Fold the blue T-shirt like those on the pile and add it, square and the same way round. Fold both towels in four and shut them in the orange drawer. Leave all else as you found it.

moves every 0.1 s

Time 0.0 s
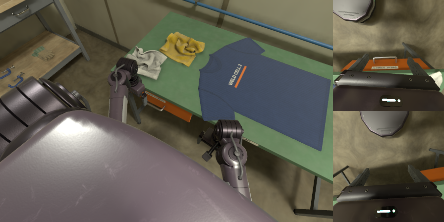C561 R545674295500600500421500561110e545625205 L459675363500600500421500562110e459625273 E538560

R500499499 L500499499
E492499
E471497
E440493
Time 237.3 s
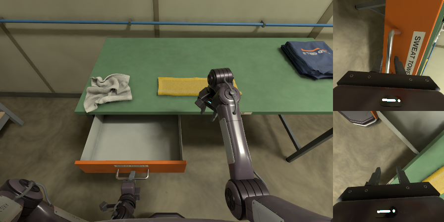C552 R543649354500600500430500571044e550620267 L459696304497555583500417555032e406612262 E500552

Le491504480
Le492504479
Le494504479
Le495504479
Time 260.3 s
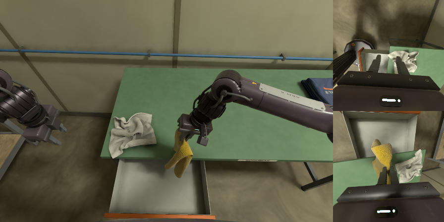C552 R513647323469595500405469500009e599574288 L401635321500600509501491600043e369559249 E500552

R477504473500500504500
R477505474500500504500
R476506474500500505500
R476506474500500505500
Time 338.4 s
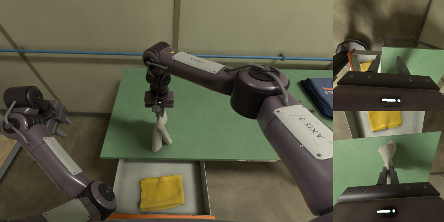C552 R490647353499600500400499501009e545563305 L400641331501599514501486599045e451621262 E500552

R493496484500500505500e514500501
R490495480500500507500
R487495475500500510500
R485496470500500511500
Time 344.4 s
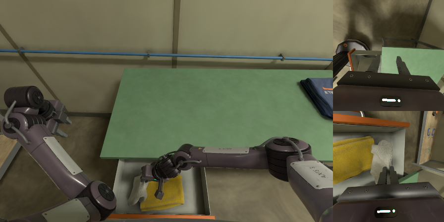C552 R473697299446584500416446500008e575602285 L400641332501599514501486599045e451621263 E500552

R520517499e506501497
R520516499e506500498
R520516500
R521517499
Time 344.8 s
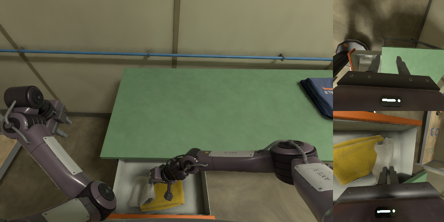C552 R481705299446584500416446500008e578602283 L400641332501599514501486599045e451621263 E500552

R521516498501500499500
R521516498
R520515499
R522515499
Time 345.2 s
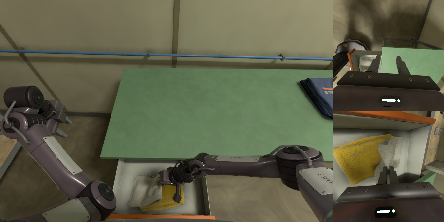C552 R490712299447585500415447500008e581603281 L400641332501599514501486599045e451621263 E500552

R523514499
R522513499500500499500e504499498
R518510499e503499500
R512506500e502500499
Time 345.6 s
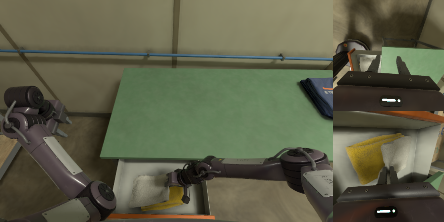C552 R499717298448585500415448500008e583603279 L399641332501599514501486599045e451621263 E500552

R507503499e501500499
hold
hold
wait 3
R499500500
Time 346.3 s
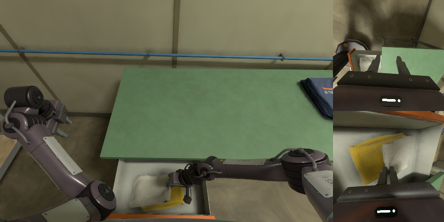C552 R500718298448586500414448500008e584604279 L399641332501599514501486599045e451621263 E500552

hold
hold
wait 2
R504501499
R509503499
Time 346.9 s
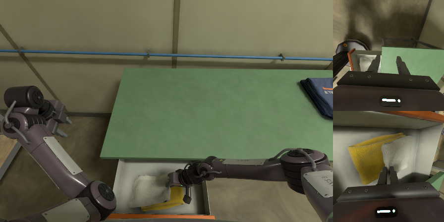C552 R500719298448586500414448500008e584604278 L399641332501599514501486599045e451621263 E500552

R513505498500500499500
R516507498
R517510498500501499500
R516511499
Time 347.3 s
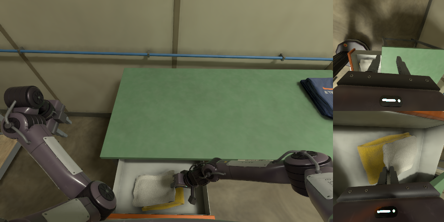C552 R506721298449586500414449500008e586604277 L399641332501599514501486599045e451621263 E500552

R514511499500500499500
R514512498
R512514498
R510514498
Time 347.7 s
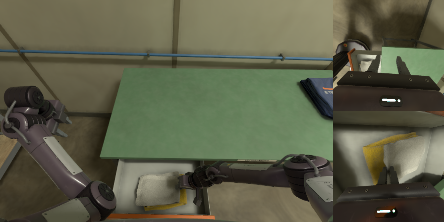C552 R512728298450587500413450501008e585606275 L399641332501599514501486599045e451621263 E500552

R508512499
R506509499
hold
hold
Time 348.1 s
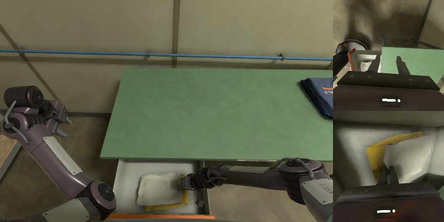C552 R515732298450586500414450501008e583608274 L399641332501599514501486599045e451621263 E500552

hold
hold
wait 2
R501504499e494501503
R502508500501500499530
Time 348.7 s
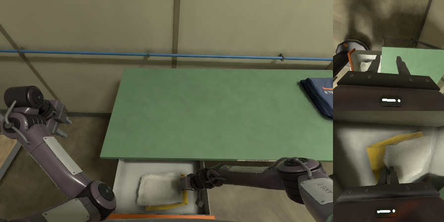C552 R515733298450587500413450501008e583608274 L399641332501599514501486599045e451621263 E500552

hold
R500501499500499500500
hold
hold
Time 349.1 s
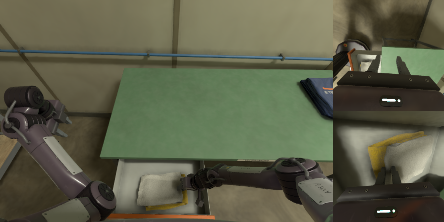C552 R515734298450587500413450500024e582608274 L399641332501599514501486599045e451621263 E500552

R500500499
R500500499
hold
hold
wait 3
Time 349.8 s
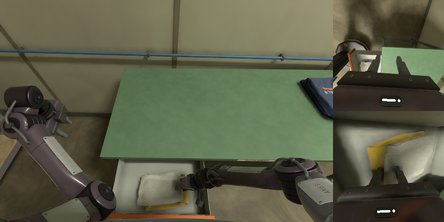C552 R515734298450587500413450500038e581609274 L399641332501599514501486599045e451621263 E500552

R504492499500501498500
R508483499500501497500
R508473500500500494500
R504466499500500491500
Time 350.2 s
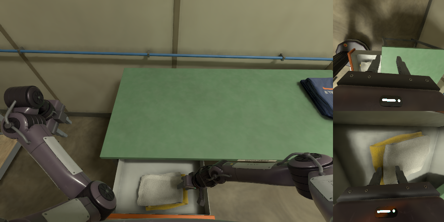C552 R517725298456590500410456501038e588604276 L399641332501599514501486599045e450621263 E500552

R500463500500500488500e512478514
R497464500501500487493e505480516
R494470502506501489500e503487510
R492477503512502493486e503494503
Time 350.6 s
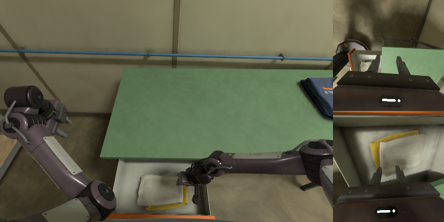C552 R516711299472596507404472500038e592596280 L400641332501599514501486599045e451621263 E500552

R489481502515502494500
R487483501515502494479
R484485501515502494500
R483486502515503494492
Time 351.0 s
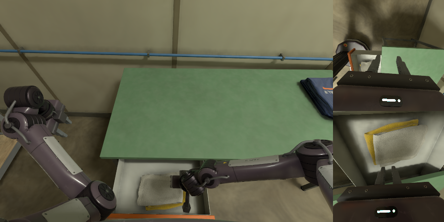C552 R511705300480594527402480498017e591596281 L399640332501599514501486599045e450621263 E500552

R482487502515503494500
R481489501515502494500
R480491501514502492500
R480492500513503491491
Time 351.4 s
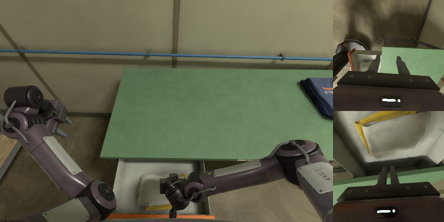C552 R501699301493587550400493498003e581601283 L399641332501599514501486599045e451621263 E500552

R482494499510503492500
R487496499507502494500
R493497499504501497500
R498499499
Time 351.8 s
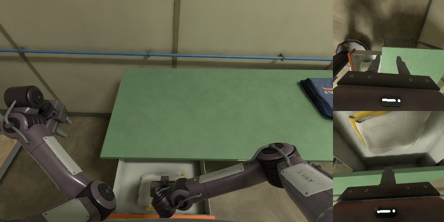C552 R496698301501582557400501501000e571605283 L400641332501599514501486599045e451621263 E500552

hold
hold
hold
hold
B496500500
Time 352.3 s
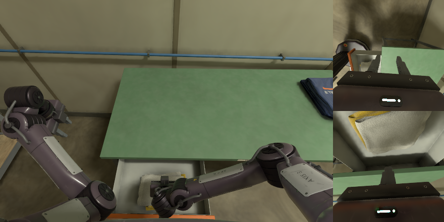C552 R496698301501582557400500501000e571605283 L400641332501599514501486599045e451621263 E500552

B485500500
B471501500
B458501500
B448501500
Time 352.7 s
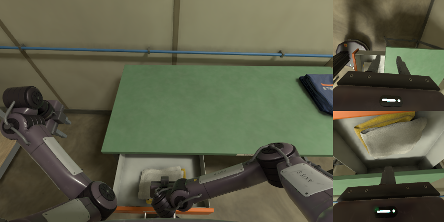C553 R496698299501582557400500501000e571605281 L399641330501599514501486599045e451621260 E500552

B442502500
B443502500
B448501500
B457501501
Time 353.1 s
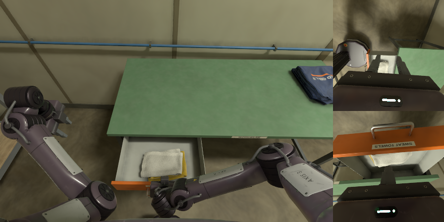C552 R496698302501582558400500501000e571605285 L400640333501599515501485599045e451621265 E500552

B469501500
B484501500
hold
hold
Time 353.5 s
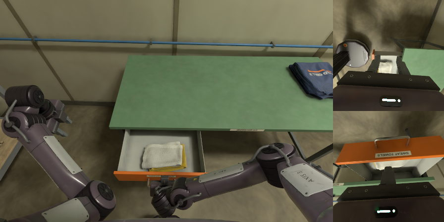C552 R496698302501582558400500501000e571605285 L399640333501599515501485599045e450621265 E500552

hold
hold
hold
hold
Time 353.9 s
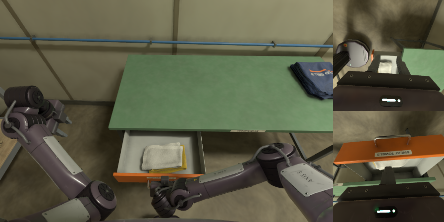C552 R496698300501582557400500501000e571605282 L400641331501599514501486599045e451621262 E500552

hold
hold
hold
hold
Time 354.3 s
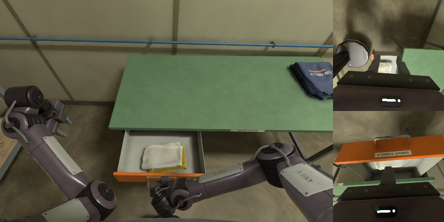C552 R496698301501582557400500501000e571605283 L400641332501599514501486599045e451621263 E500552

R501501499 L501501498
R501507498e500508500 L501506497e499508500
R500514498e501516500 L501514498e499516501
R500521499e500521500 L501521499e498521501
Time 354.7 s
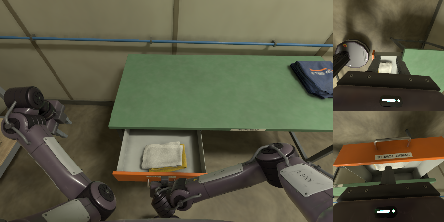C552 R496698301501582557400500501000e571605284 L400641332501599514501486599045e451621263 E500552

R501526500e498522500 L501525500e497522499
R501525500e499522499 L501524499e498522499
R500520499e500521499 L501520499e498521500
R501519499e501520500 L501519499e498520501
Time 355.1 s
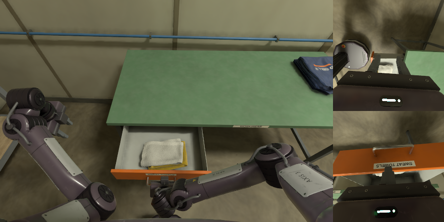C552 R496700301501582557400500501000e570606283 L400642332501599514501486599045e451621262 E500552

R501519499e500520500 L500519498e498520501
R501519499e501520500 L501519499e498520501
R501517499e502520500 L501516499e499520502
R501511499e504518500 L501511499e499517504
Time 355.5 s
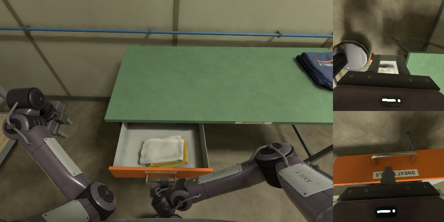C552 R496699301501582557400500501000e570605283 L400642332501599514501486599045e451621262 E500552

hold
hold
R500500499
hold
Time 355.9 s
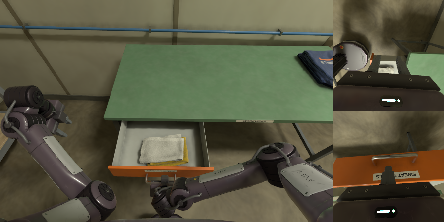C552 R496698301501582557400500501000e571605284 L400640332501599514501486599045e451621263 E500552

hold
R501500502
R500500504
R500499507501500500500
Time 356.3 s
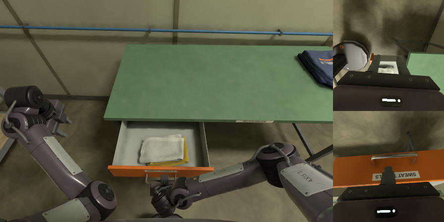C552 R496698302501582557400500501000e571605284 L400641332501599514501486599045e451621263 E500552

R500499509
R500500512501500500500
R500500514502500500500
R499499516502500501500
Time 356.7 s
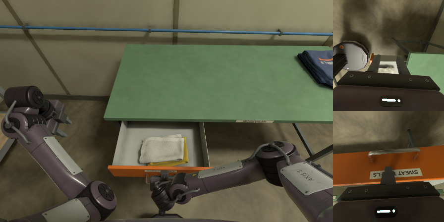C552 R496698307501581559400501501000e570604284 L400641332501599514501486599045e451621263 E500552

R499499521502500501500
R499499529503500500500
R499499532503500500500
R499499532503500501500
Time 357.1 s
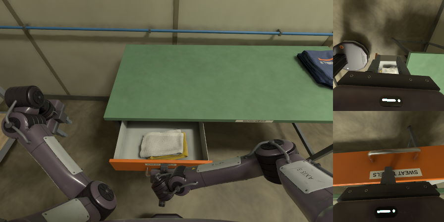C552 R495698316501580560400501500000e569604286 L400641332501599514501486599045e450621264 E500552

R499499531504500501500e493493508
R499498530e491494508 L500499499
R499498530503500500500
R498498531504500501500
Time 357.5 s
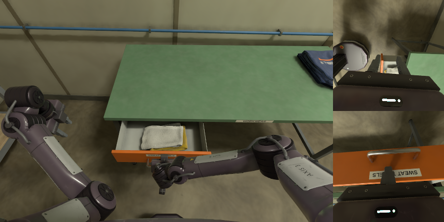C552 R495698327501578563400501501000e567602288 L399641332501599514501486599045e450621263 E500552

R498498531504500501500
R498498530503500501500
R498498530503500501500
R498498530503500500500
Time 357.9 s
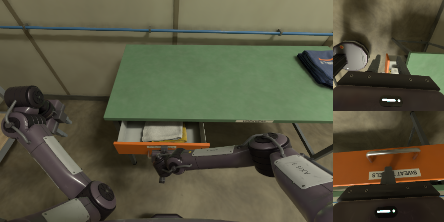C552 R495698339501576565400500501000e564601289 L399640332501599514501486599045e450621263 E500552

R499498531503500500500e488495506
R499497530504500501500
R499497530
R498497528503499501500
